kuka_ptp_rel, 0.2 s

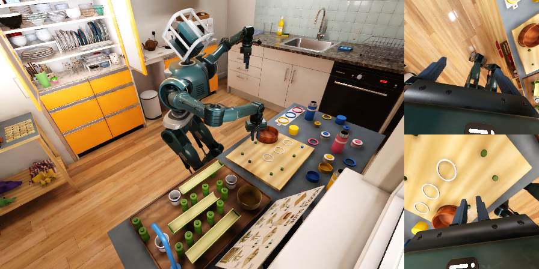R joints 93 30 -107 94 -90 72 -53, 484 -110 125, 5 3 -100, -88 -46 -5, 21. L joints 148 80 -111 119 -63 115 -116, 302 359 388, 1 0 -100, 34 -94 1, 110. Torso joints 365. Base. Camera 596 -1062 896, -34 71 -62, 92 39 -6

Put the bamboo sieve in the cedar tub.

R: PTP_REL {A1 1.00, A2 7.16, A3 -1.62, A4 2.49, A5 -0.04, A6 -1.14, A7 -4.81}
L: PTP_REL {A1 -0.02, A2 0.02, A3 -0.02, A4 0.06, A5 -0.03, A6 -0.04, A7 0.02}
